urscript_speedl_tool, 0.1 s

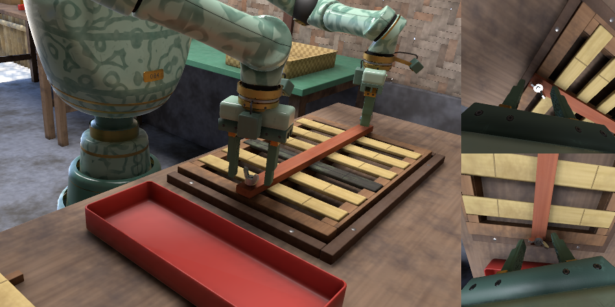R 57 326 671, -1 100 0, 93 0 -36, 52. L 348 325 1014, 0 100 0, -36 0 -93, 52. Base. Camera 392, 3 40 92, 100 -7 0

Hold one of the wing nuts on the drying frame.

speedl(in_tool([-0.001, -0.001, 0.004, -0.02, 0.01, 2.25]), a=5) # right
rq_move(134) # right
speedl(in_tool([0.000, 0.000, 0.000, 0.01, 0.02, 2.25]), a=5) # left
rq_move(134) # left
set_base([0.000, 0.000, 0.00])
